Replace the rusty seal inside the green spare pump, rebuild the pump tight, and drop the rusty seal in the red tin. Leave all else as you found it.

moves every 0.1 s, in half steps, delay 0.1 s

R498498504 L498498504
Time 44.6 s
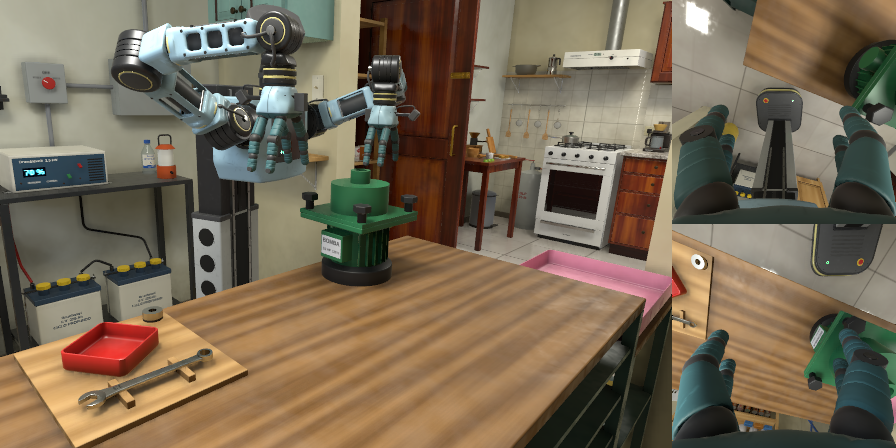C515 R475530468500600500539500592112t519434631i519566631m481566631r481434631e403487493 L530538557500600500461500408112t519566631i519434631m481434631r481566631e539495632

R498494504 L498494504
R498480504e503482499 L498480504e499482497
R498460504e503464499 L499462502e499464497
R498442504e503448499 L499444502e499448497
R498432504e503442499 L498434504e499440497
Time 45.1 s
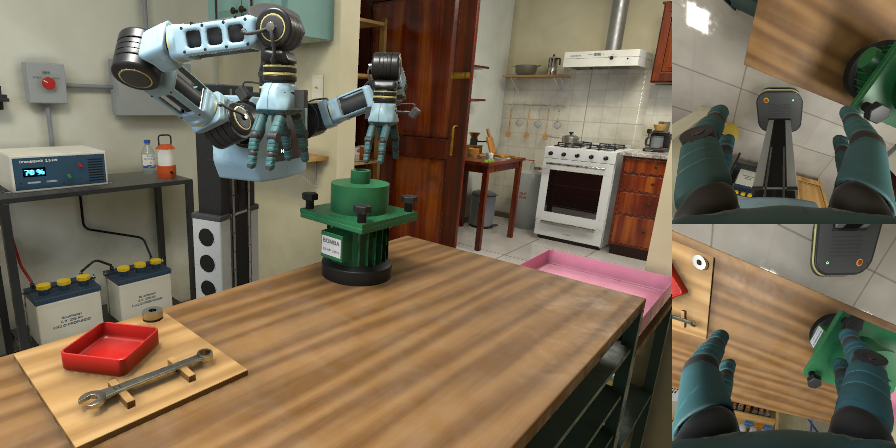C515 R475528468500600501539499592112t519434631i519566631m481566631r481434631e403485493 L530535557500600500461500408112t519566631i519434631m481434631r481566631e539493632

R498434504e503440499 L498434504e499440497
R499442502e503442499 L498442504e501442498
R499460502e501452498 L499460502e503454499
hold
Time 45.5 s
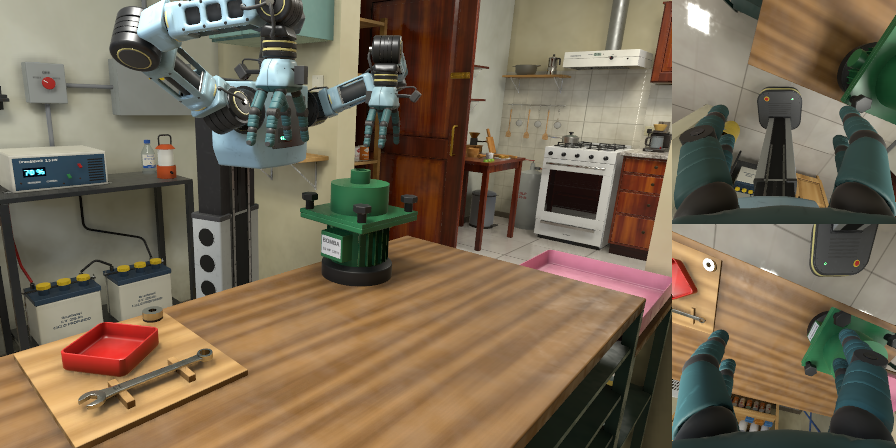C515 R474518468500600501539499592112t519434631i519566631m481566631r481434631e403475493 L530525557500600500461500408112t519566631i519434631m481434631r481566631e538483632

hold
L500498504
hold
hold
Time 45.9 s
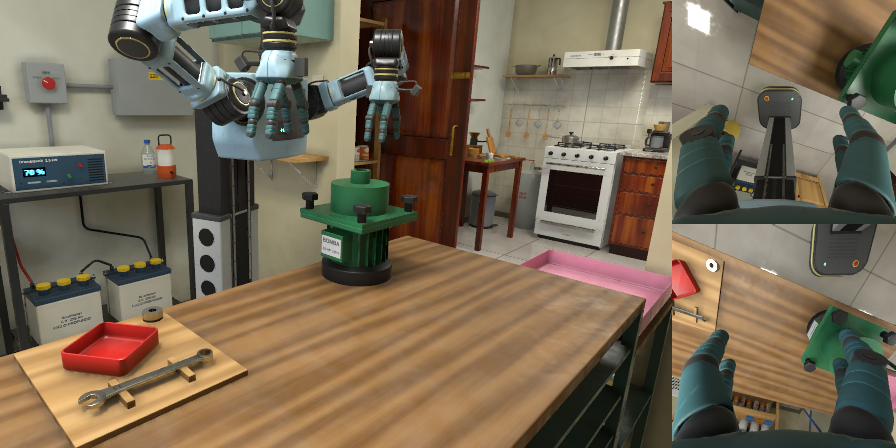C515 R475516468500600501539499592112t519434631i519566631m481566631r481434631e403472493 L530523557500600500461500408112t519566631i519434631m481434631r481566631e539480632

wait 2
B500497498
B500489492
L497498501 B501478484
B501468475
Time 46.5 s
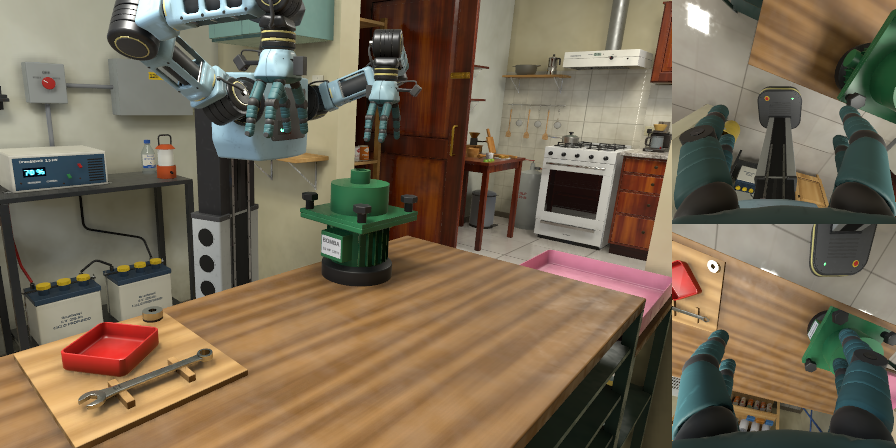C515 R473515467500600500540500592112t519434631i519566631m481566631r481434631e401472492 L529523556500600500460500408112t519566631i519434631m481434631r481566631e538480630

R493504492 B500458469
B500451463
B500446460
B500443457
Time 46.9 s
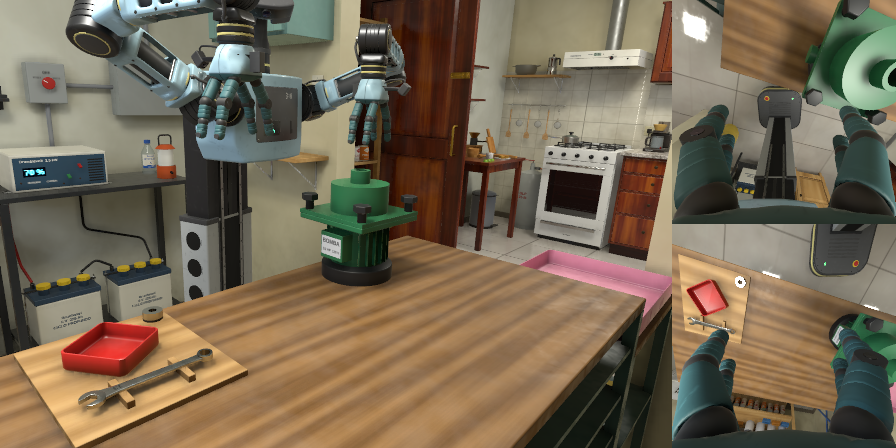C515 R455515449500600500548500588112t519434631i519566631m481566631r481434631e385472480 L518523533500600500453500412112t519566631i519434631m481434631r481566631e534480607

B500442457
B500445458
B500449462
B500455467
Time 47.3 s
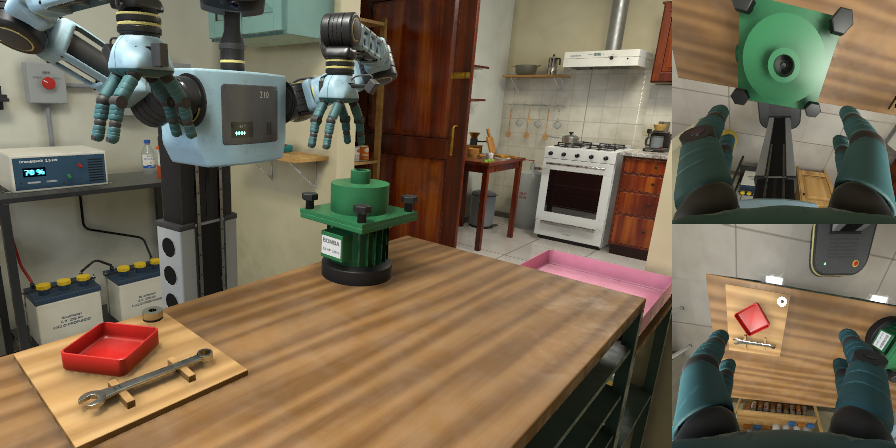C515 R426516427500600501558499581112t519434631i519566631m481566631r481434631e361472467 L498523502500600501442500418112t519566631i519434631m481434631r481566631e524480574

B500463473
B500474479
B500485488
hold
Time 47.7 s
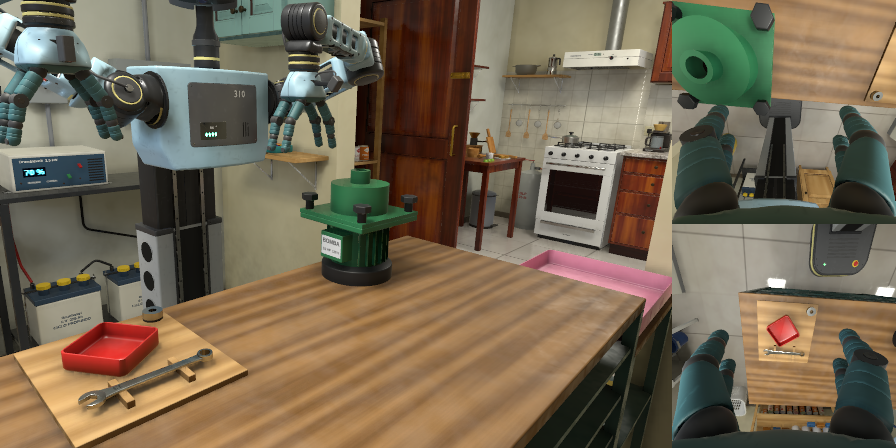C515 R404516414501600501565499576112t519434631i519566631m481566631r481434631e343471459 L483523483500600501436501423112t519566631i519434631m481434631r481566631e515480553

hold
hold
hold
hold
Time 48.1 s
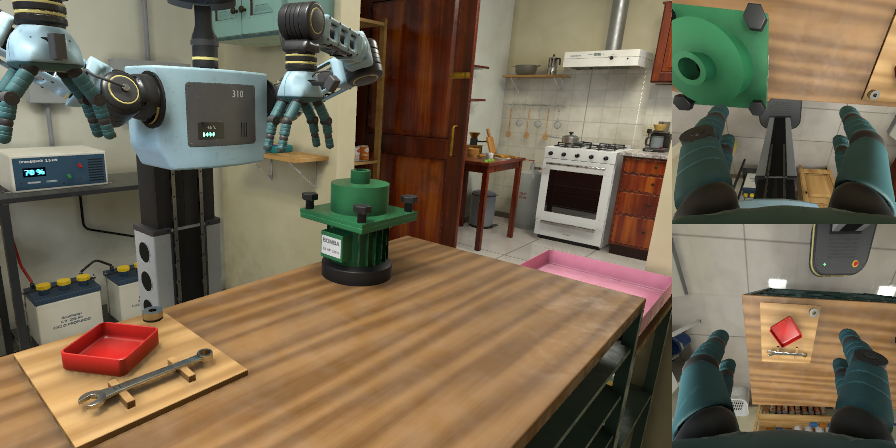C515 R404515414500600500565500576112t519434631i519566631m481566631r481434631e342471459 L483523483500600500435500424112t519566631i519434631m481434631r481566631e514480551

hold
hold
hold
hold
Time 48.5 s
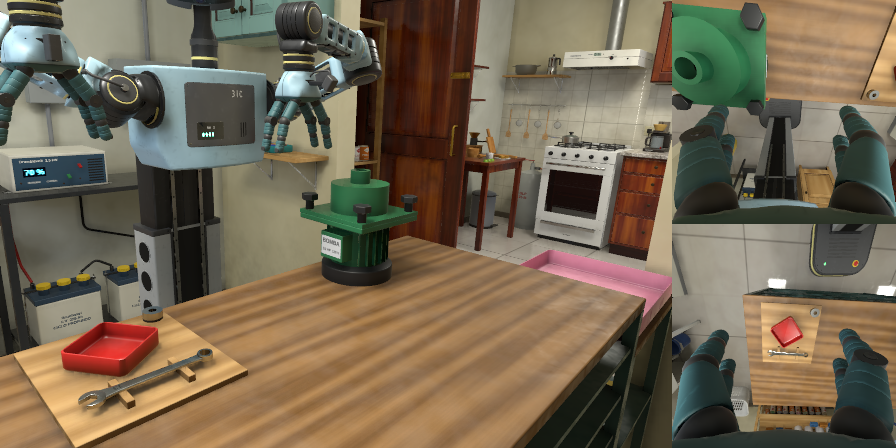C515 R402516413500600501565499576112t519434631i519566631m481566631r481434631e342472459 L482523481500600501435500424112t519566631i519434631m481434631r481566631e513480551

hold
hold
hold
E505501
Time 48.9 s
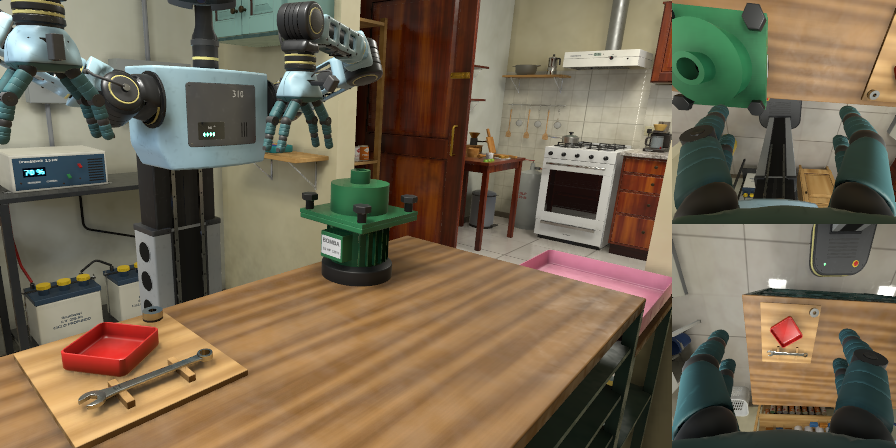C515 R403515414500600500565500576112t519434631i519566631m481566631r481434631e342472459 L482523482500600500435500424112t519566631i519434631m481434631r481566631e513480551

E527506
E559513
E593521
E614526
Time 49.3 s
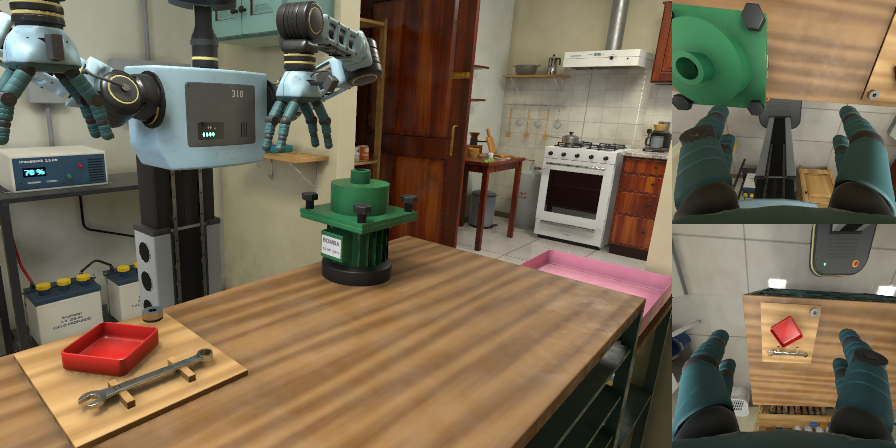C515 R403515414500600500565499576112t519434631i519566631m481566631r481434631e342472459 L482523482500600500435500424112t519566631i519434631m481434631r481566631e513480551

E617526
E599522
E566514
hold
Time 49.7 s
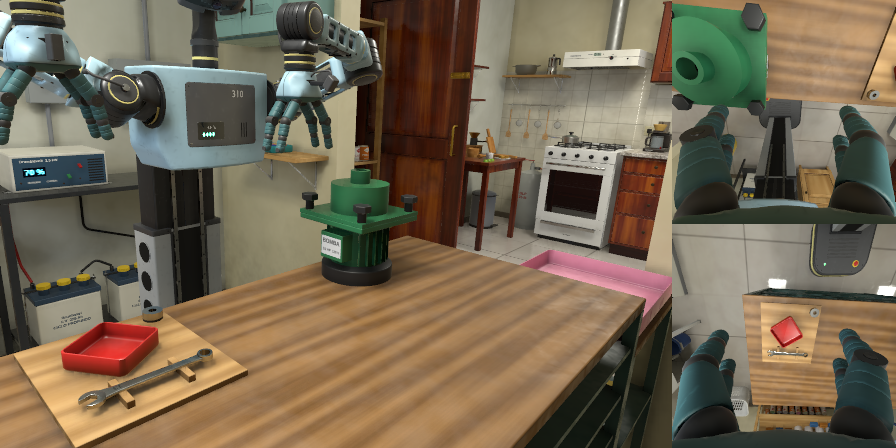C515 R403515413500600501565499576112t519434631i519566631m481566631r481434631e342472459 L482523482500600500435500424112t519566631i519434631m481434631r481566631e513480551

hold
hold
hold
hold
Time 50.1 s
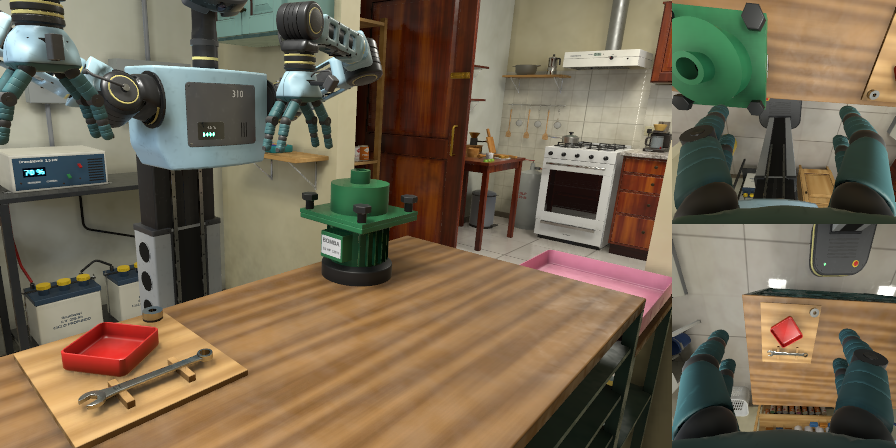C515 R403515413500600500565499576112t519434631i519566631m481566631r481434631e342472459 L482523482500600500435500424112t519566631i519434631m481434631r481566631e513480551

hold
L525500511500520500500t500495500i500505500m500505500r500495500
L555500519500546500500t500488500i500512500m500512500r500488500
L601502530500582500500t500488500i500512500m500512500r500488500
L637504541500610500500t500489500i500511500m500511500r500489500
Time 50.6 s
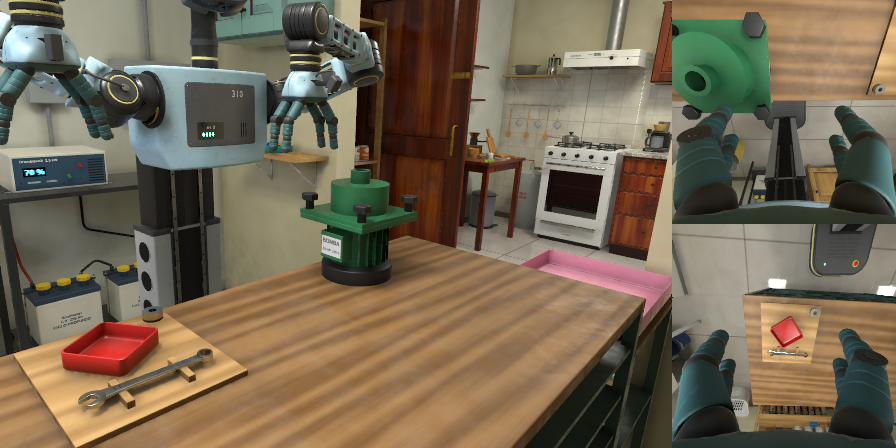C515 R403515413500600501565499576112t519434631i519566631m481566631r481434631e342472459 L487523483500600500426500433101t519558631i519441631m481441631r481559631e515480552

L664506547500630500500t500489500i500511500m500511500r500489500
L673506550499640498500t500489500i500511500m500511500r500489500
L676506550499644498500t500489500i500511500m500511500r500489500
L673512550499644498500t500489500i500511500m500511500r500489500
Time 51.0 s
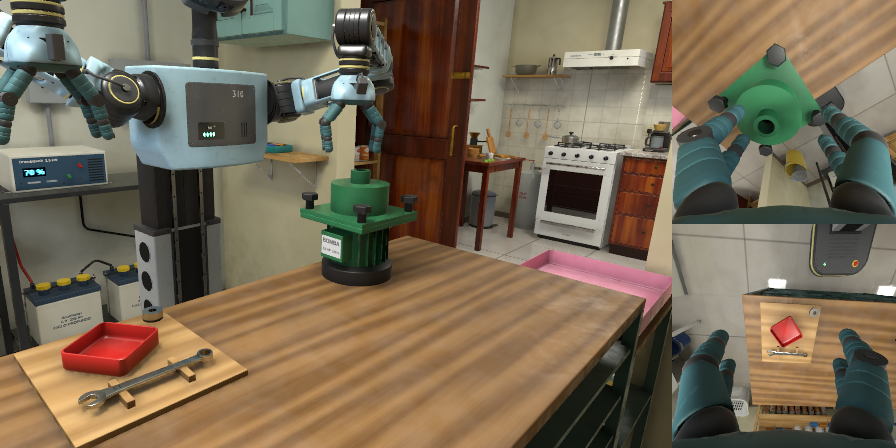C515 R403515414500600501565499576112t519434631i519566631m481566631r481434631e342472459 L511524489499600500400499494075t519545631i519453631m481453631r481547631e522486562

L661536547500632497500t500489500i500511500m500511500r500489500
L638566543500616497500t500488500i500511500m500511500r500489500
L597584531500580497500t500488500i500512500m500512500r500488500
L555584519500546497500t500488500i500512500m500512500r500488500
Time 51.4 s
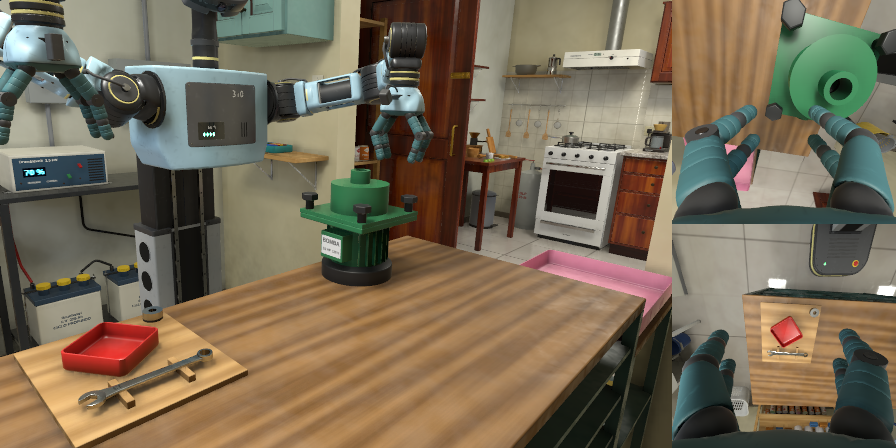C515 R403515414500600500565499576112t519434631i519566631m481566631r481434631e342472459 L535530496500600500420500560050t519531631i519465632m481465632r481535631e527491570

L523560509i500512500m500512500r500488500
Lt500494500i500506500m500506500r500494500
L500512503500502500500t500496500i500506500m500506500r500494500
Lt500495499i500507498m500507498r500494498
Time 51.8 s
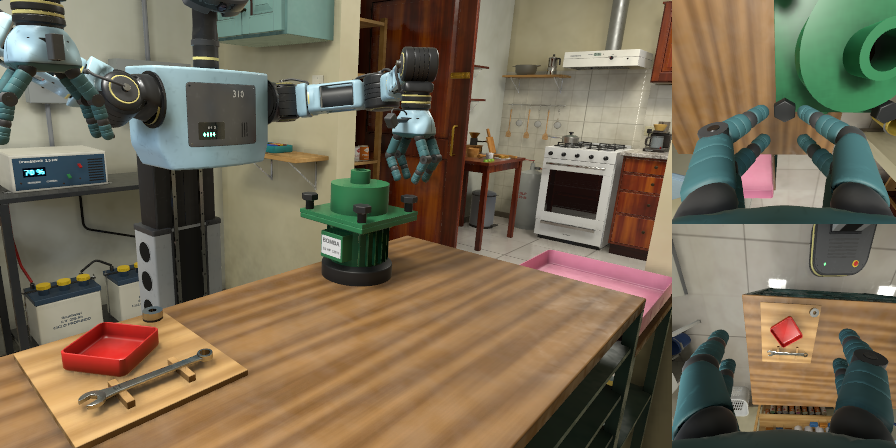C515 R403515414500600501565499576112t519434631i519566631m481566631r481434631e342472459 L540539497500600500429500570028t519521631i519477632m481477632r481523632e528496572

Lt500487495i500520493m500520493r500480493
Lt500500499i500502500m500502500r500498500
Lt500503501
L500498503
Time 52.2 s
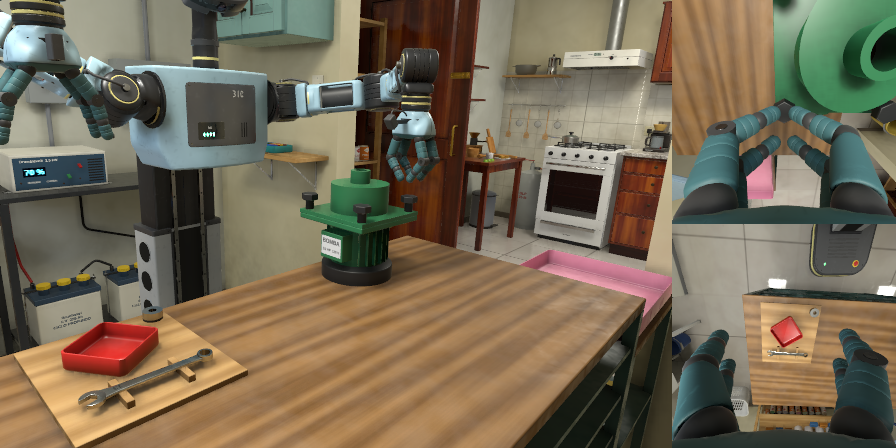C515 R403515414500600500565499576112t519434631i519566631m481566631r481434631e342472459 L540540497500600500429500570010t519514629i519487629m481487629r481513629e528497572

hold
R501504504502504496500
R505516506506508492500e492526488
R512530508513514484500e488548479
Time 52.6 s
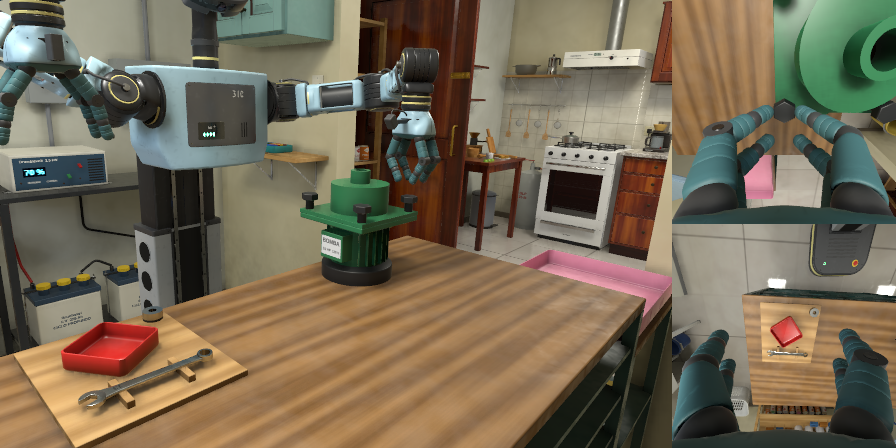C515 R403516414501600501566499575112t519434631i519566631m481566631r481434631e341472459 L540539497500600500429500570021t519519631i519481631m481481631r481519631e528497572

R523544512520520478500e486574468
R541558518528524471500e491594458
R569566528534524469500e504612446
R601566545539522469500e524628435
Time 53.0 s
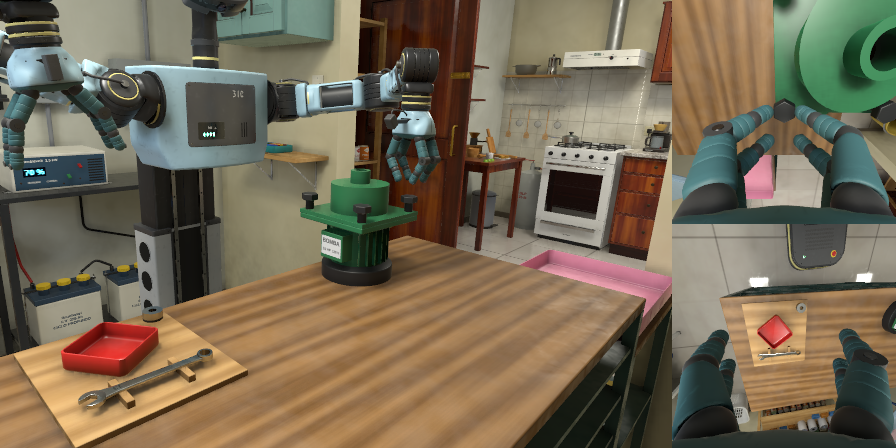C515 R407523415514598511572482567112t519434631i519566631m481566631r481434631e339481455 L540539497500600500429500570021t519519631i519481631m481481631r481519631e528497572

R637560565544516471500e553632426
R669544590543506477500e588628418 Le497494500
R692524618541498483500e625608415
R704498647533488493500e655582420
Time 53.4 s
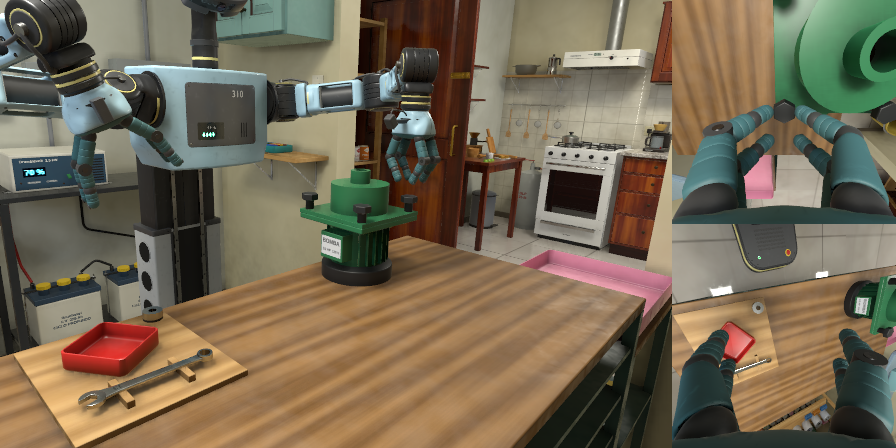C515 R428532425530590531573457554112t519434631i519566631m481566631r481434631e345501444 L540539497500600500429500570021t519519631i519481631m481481631r481519631e528496572

R700478674523480502500e684544430
R684462695509476511500e703502446
R657456710494474518500e708466467
R623460710478476524500e702432491 Le499498498
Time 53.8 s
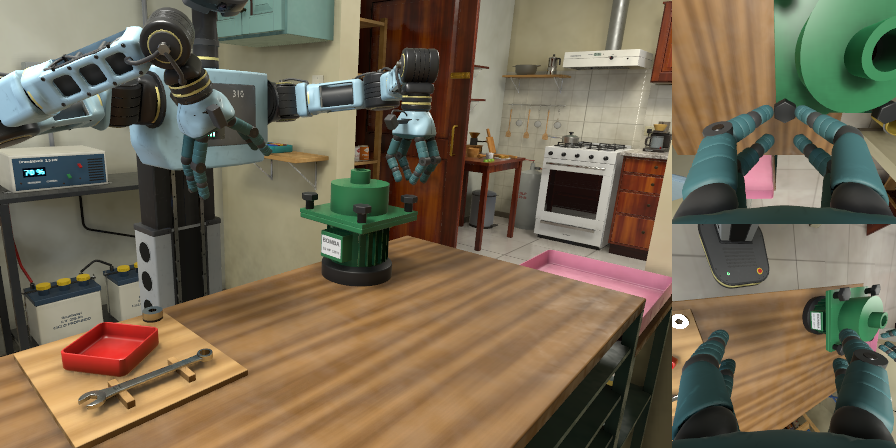C515 R459530451524586545568452555112t519434631i519566631m481566631r481434631e371511433 L540540497500600500429500570021t519519631i519481631m481481631r481519631e528496572

R591470700465480524500e686406515
R561484679456486522500e664394536
R537496649450492519500e638392551
R522506618450498516500e611396560
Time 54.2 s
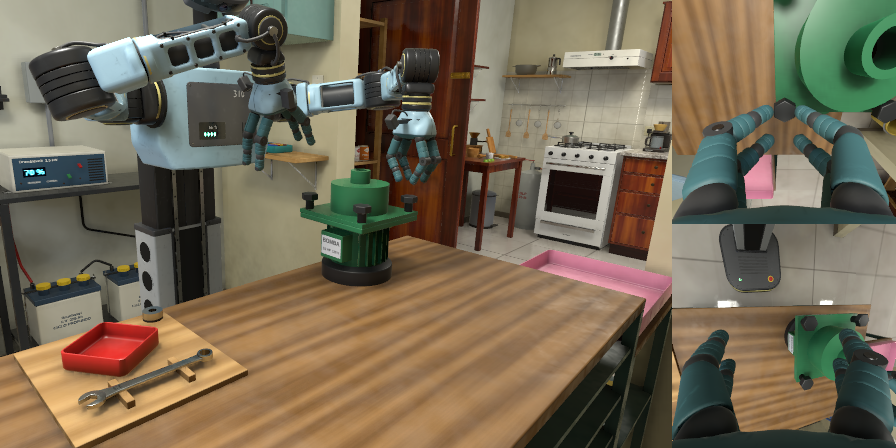C515 R474525481507595531567473569112t519434631i519566631m481566631r481434631e401499433 L540540497500600500429500570021t519519631i519481631m481481631r481519631e528495572

R510512589452500512500e586408561
R503512563460502508500e561426553
R500510540470502505500e545450543
R497506521483502501500e524472525
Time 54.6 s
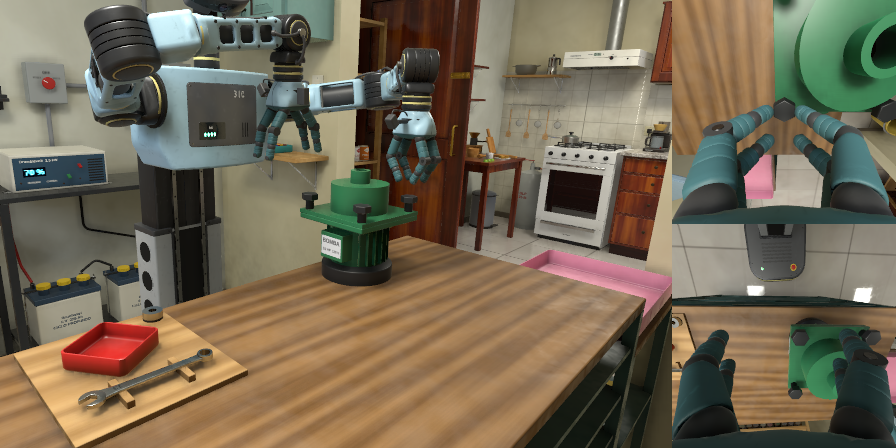C515 R476527495500600506568496573112t519434631i519566631m481566631r481434631e417484442 L540540498500600500429500570021t519519631i519481631m481481631r481519631e528495572

R498504510492502499500
hold
hold
hold
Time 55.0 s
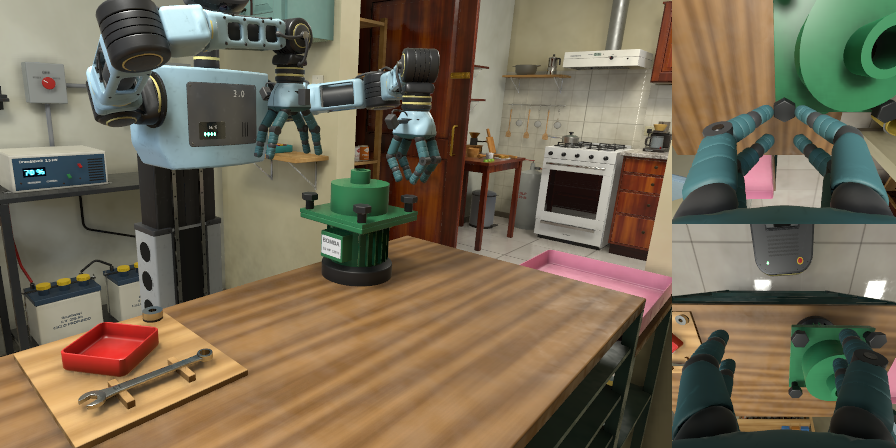C515 R476528497500600500569500573112t519434631i519566631m481566631r481434631e420480445 L540540497500600500429500570021t519519631i519481631m481481631r481519631e528495572

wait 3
R494498500
hold
hold
R496498501
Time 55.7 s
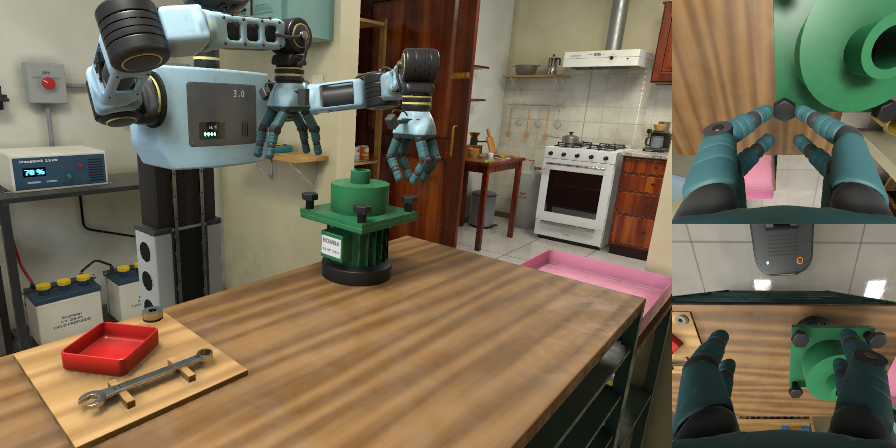C515 R476528497500600500569500573112t519434631i519566631m481566631r481434631e420480445 L540540497500600500429500570021t519519631i519481631m481481631r481519631e528495572

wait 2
R501500502500520500500t500511500i500490500m500490500r500510500 L496520501
R504502502500546500500t500512500i500488500m500488500r500512500 L494540500
R510506502500582500500t500511500i500489500m500489500r500511500 L494558500
R514508501500612500500t500510499i500490499m500490499r500510499e503480513 L496560501
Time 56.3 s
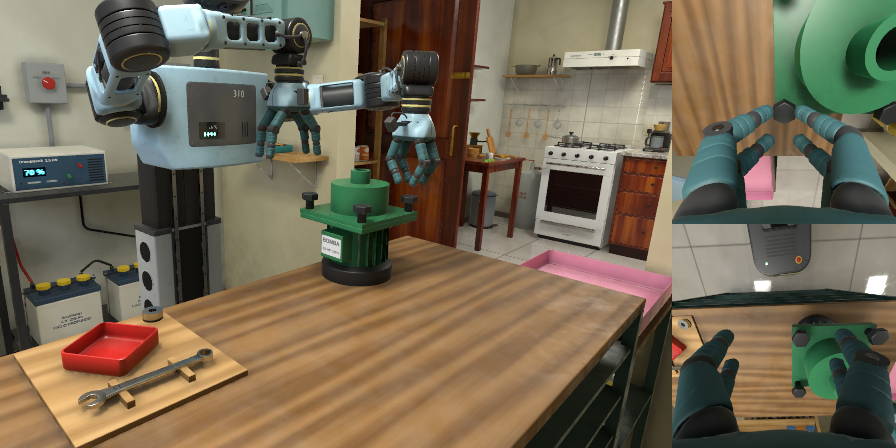C515 R476528497500600500574500567101t519442632i519559632m481559632r481441632e420480445 L540542497500600500429500570021t519519631i519481631m481481631r481519631e528496573

R517510501500632500500t500511500i500489500m500489500r500511500e504474517 L497544503499502498500
R518510503500644500500t500511500i500489500m500489500r500511500e506472519 L497524503
R518510503499648498500t500512500i500488500m500488500r500512500e506474519
R520510502499650498500t500512500i500489500m500489500r500511500e506474519
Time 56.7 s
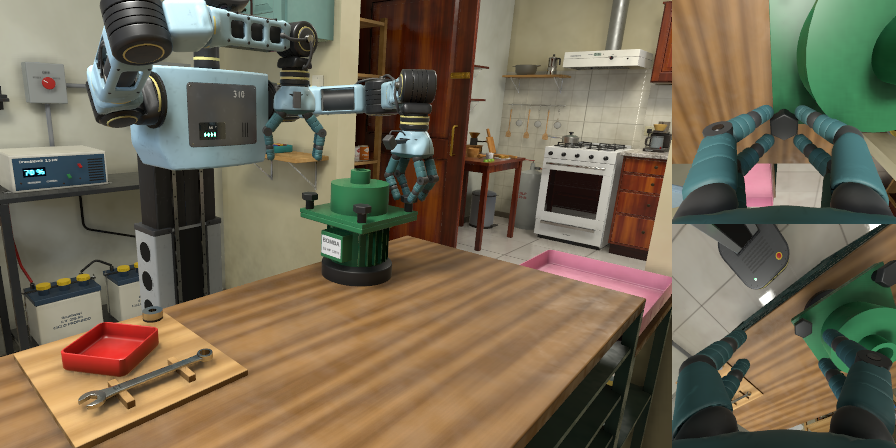C515 R479530497499600500600501509076t519455631i519547631m481547631r481453631e420476448 L540550497500600500429500571021t519519631i519481631m481481631r481519631e529500573

R520510502499648498500t500512500i500489500m500489500r500511500e507474520
R518508500500648497500t500512500i500488500m500488500r500512500e507476520
R520510502500648497500t500512500i500488500m500488500r500512500e507474523
R520510502500650497500t500512500i500488500m500488500r500512500e507474523
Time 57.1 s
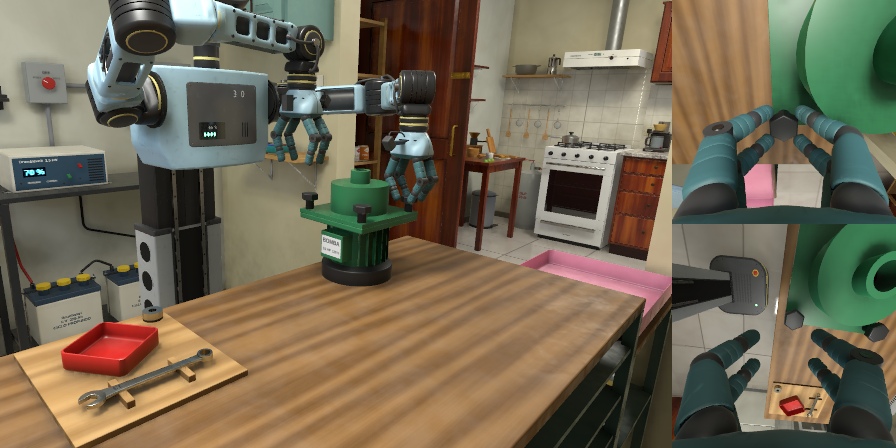C515 R482531497499600500576500435049t519469631i519535631m481535631r481465631e422472451 L540550497500600500429500571021t519519631i519481631m481481631r481519631e529500573

R518510500500650500500t500506500i500488500m500488500r500512500e508474528
R517514501500642500500t500504500i500494500m500494500r500506500e509478526
R511530501500608500500e511490519
R507544502499570498500t500508498i500491497m500491497r500509497
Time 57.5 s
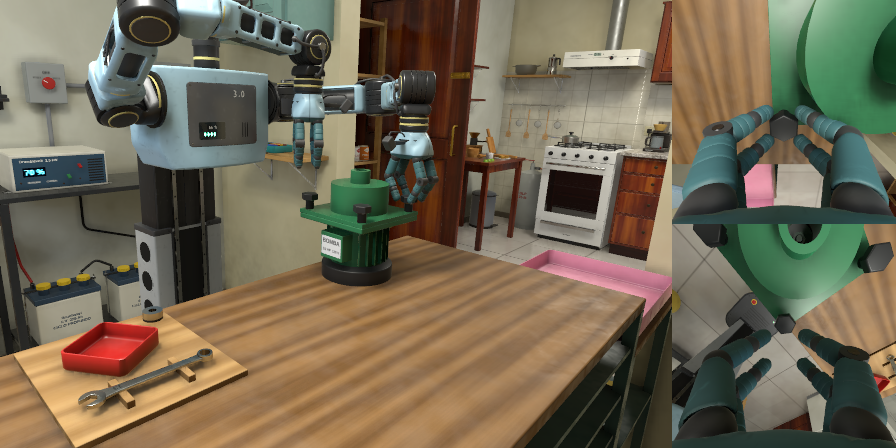C515 R486533497499600500506500400026t519479631i519522632m481522632r481478632e423468455 L540550497500600500429500571021t519519631i519481631m481481631r481519631e529500573

R503540500t500501500i500498500m500498500r500502500
hold
hold
Ri500501500m500501500r500499500
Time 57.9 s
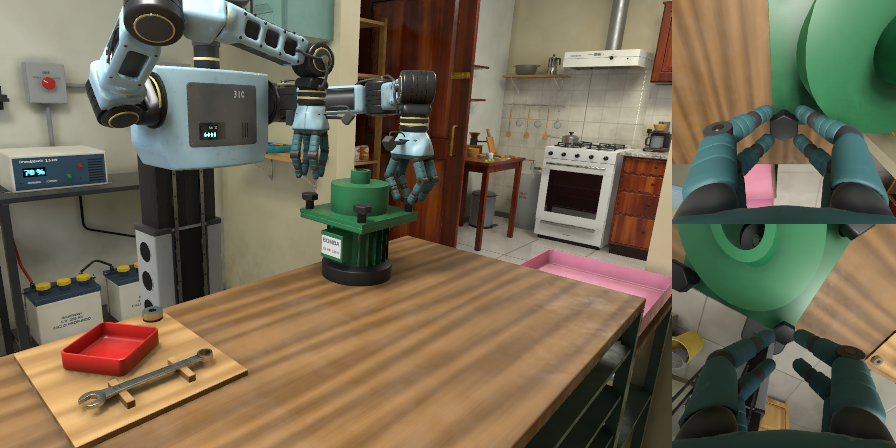C515 R487539497500600500476499403020t519482631i519518631m481518631r481482631e424468456 L540550497500600500429500571021t519519631i519481631m481481631r481519631e529500573

R496500501
hold
hold
hold
L496498501
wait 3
R499520498
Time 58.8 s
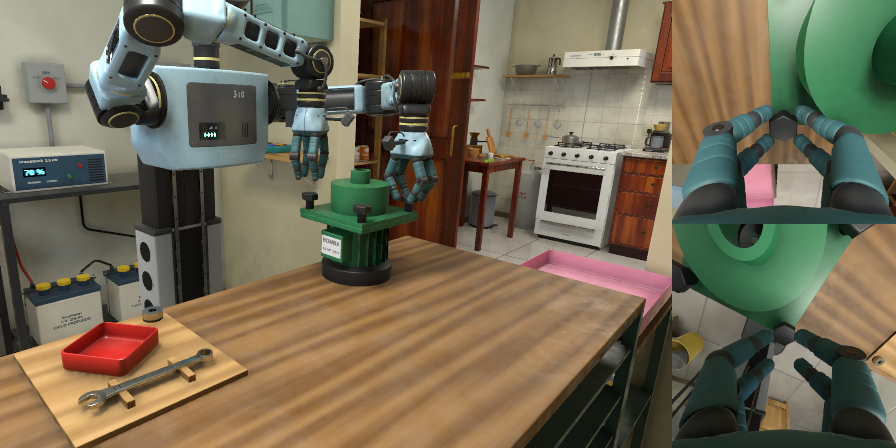C515 R487539497500600500475499403022t519481631i519519631m481519631r481481631e424468456 L540550497500600500429500571021t519519631i519481631m481481631r481519631e529500573

R500540500502498499500
R500558500
R500560500
R497544500500498500500
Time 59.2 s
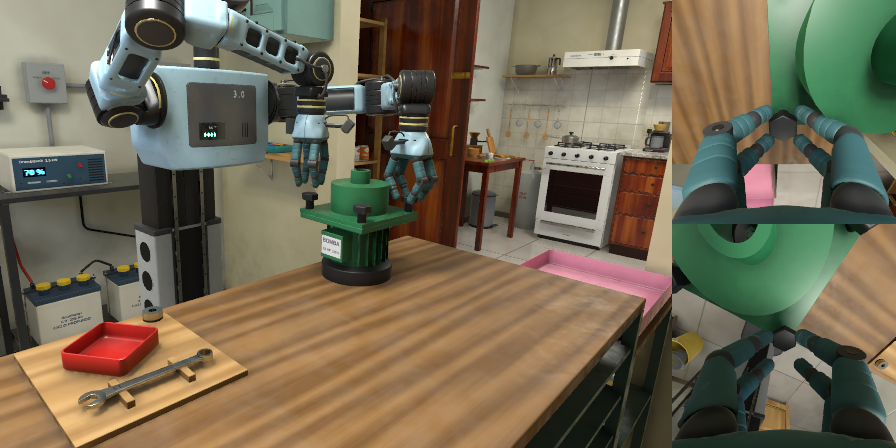C515 R487544497500600500476500403022t519481631i519519631m481519631r481481631e425470456 L540550497500600500429500571021t519519631i519481631m481481631r481519631e529500573

hold
R496510501
hold
hold
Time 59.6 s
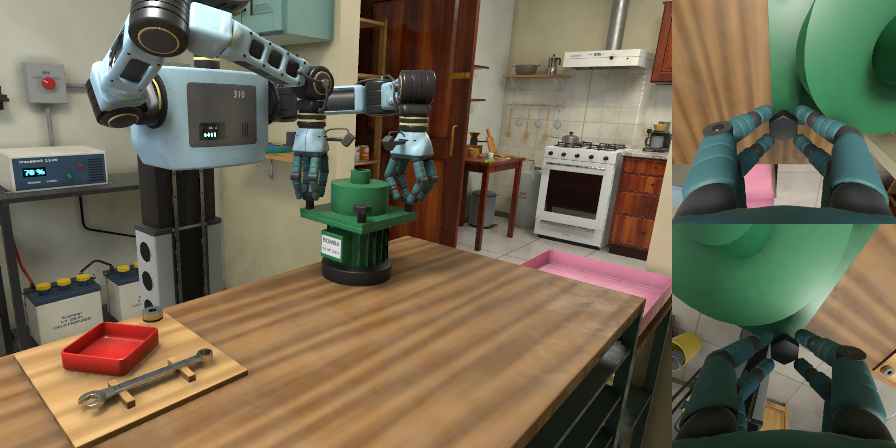C515 R487550497500600500477500403022t519481631i519519631m481519631r481481631e427472455 L540550497500600500429500571021t519519631i519481631m481481631r481519631e529500573

hold
R497498500500498500500t500505500i500495500m500495500r500505500 L497498500500496500500t500495500i500506500m500505500r500495500
R497498500500496500500 L496498501500494500500
R497498500500494500500t500506500 L496498501500492500500t500495500m500506500r500494500
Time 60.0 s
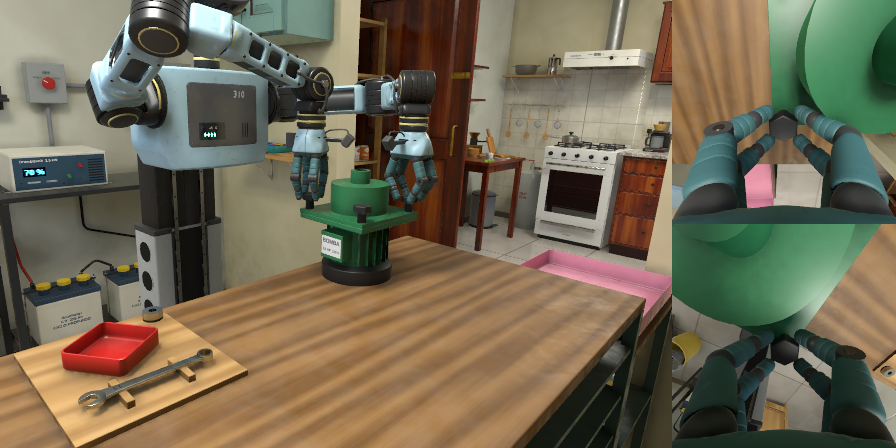C515 R487550497500600500477500403018t519483631i519517631m481517631r481483631e427472455 L540550497500600500429500570017t519517631i519483631m481483631r481517631e529500573

R497498500500488500500t500506500i500495500m500495500r500505500 L496498501500486500500t500495500i500506500m500506500r500494500
R498500501500462500500t500506500i500495500m500495500r500505500e502506496 L497498500500448500500t500495500i500506500m500506500r500495500
R498500501500432500500t500506500 L497498500500406500500t500495500i500506500m500500499r500494500
R497498500500394500500t500506500i500495500m500495500r500505500 L497500500500368500500t500495500i500506500r500494500
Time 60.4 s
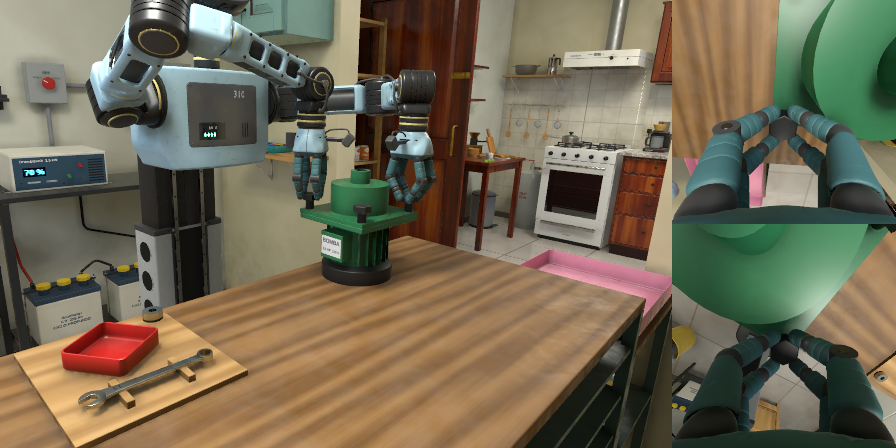C515 R487550497500600500488500401006t519490632i519512631m481513631r481488631e427473455 L540550497500600500419500559005t519511631i519489632m481487632r481512632e529500573

R497498500502366499500t500505500i500500499m500495500r500499500e501528483 L494500500500346500500t500500499i500506499m500499499r500494499
R499500498502348499500i500499500m500494500r500499500 L497500500502336499500t500495498i500508497m500508498r500494498
R500500500500340500500i500500499m500493499 L498500501500334500500t500488494i500520489m500521491r500483491
R498500501500336500500t499507497i500492497m500492497r500509497e505536485 L498500501500334500500t500481490i500530481m500530484r500473483
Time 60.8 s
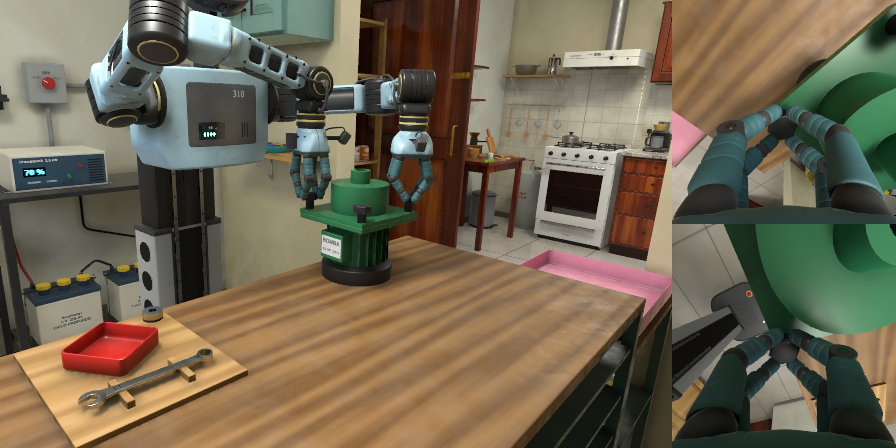C515 R487550497500600500554500416005t519492633i519513632m481510632r481487632e427476453 L540549497500600500401500484003t519509631i519490632m481487631r481509632e529499573

R498500501500336500500t499515493i500480491m500481490r500521491 L497500503500334500500t500480489i500532478m500531481r500470480
R498500501500336500500t499522487i500470483m500472482r500530483e504528489 L497498503500334500500i500531479m500529482
R500500503498336501500t499523486i500469481m500470480r500530481 L496498501500334500500m500528483r500474483
R498500501500336500500m500472481 L496498501500334500500m500527484
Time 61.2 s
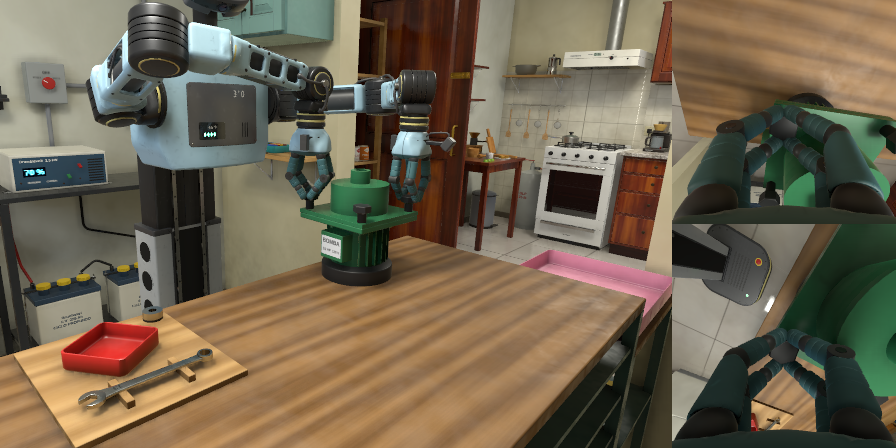C515 R487550497500600500599500488000t520497630i519510631m481506630r481491631e427481450 L540550497500600500451500413000t520507630i519492631m481492630r481506630e529499573

R498498501500336500500t498518489e505526493 L496498501500334500500
R498498501500334500500t498518489 L496498501500334500500
R498498501500336500500 L496498501500332500500
R498498501500336500500e503522495 L496498501500332500500e499492498
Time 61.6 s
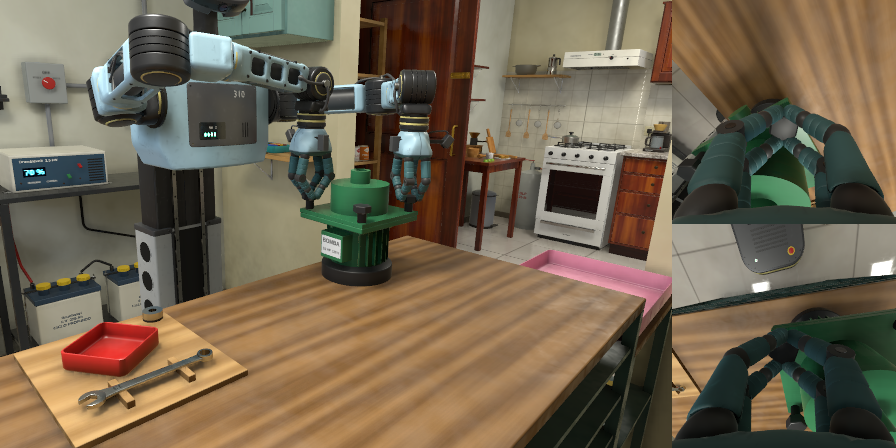C515 R487550497500600500572500569000t521498630i519509630m481505630r481491630e428485449 L540550497500600500537500407000t520507630i519492631m481492630r481506630e529499573

R498498501500336500500 L496498501500332500500
R498498501500336500500 L496498501500334500500
R498498501500336500500e503518497 L496498501500334500500
R497498500500336500500 L496498501500334500500
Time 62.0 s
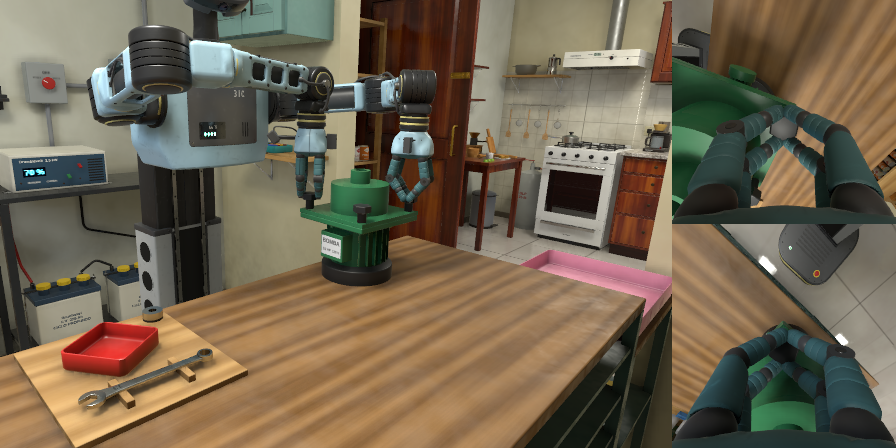C515 R487550497500600500492500600000t521498630i519510630m481505630r481491630e428489448 L540550497500600500596500471000t520507630i519493631m481492630r481506630e529498573

R497498500500336500500 L494498502500334500500
R497498500500336500500e504518499 L494498502500334500500
R497498500499336498500 L494498502500334500500
R497498500499336498500e502512499 L494498502500336500500
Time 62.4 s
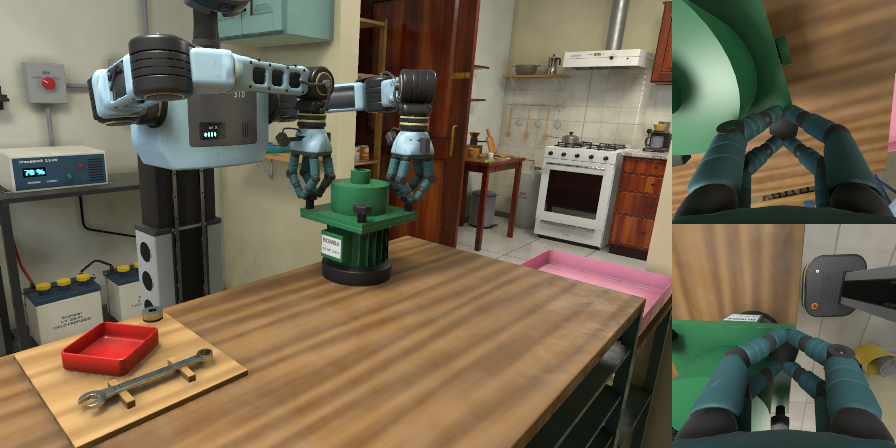C515 R487550497499600501418499558000t521498630i519510631m481505630r481492630e429492447 L540550497500600500583500556000t520507630i519493631m481492630r481506630e529498573

R497498500499338498500 L494498502498348501500e499492498
R497498500500352500500 L494498502498390501500
R499498498500374500500 L494498502500436500500
R500498500500414500500
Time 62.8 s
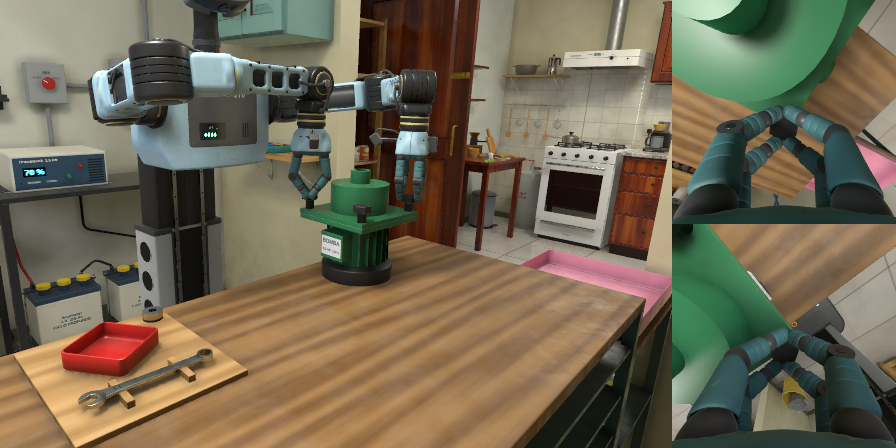C515 R487550497500600500403500477000t521498630i519510630m481505630r481492630e429494447 L540550497500600500522500598000t520506630i519493631m481492630r481506630e529497573

Lt498482490i501531479m501526483r501473482
L494498502500498500500i501531479m501526483r501473482
Li501531479m501526484r501473482
Li501531479m501526484r501473482
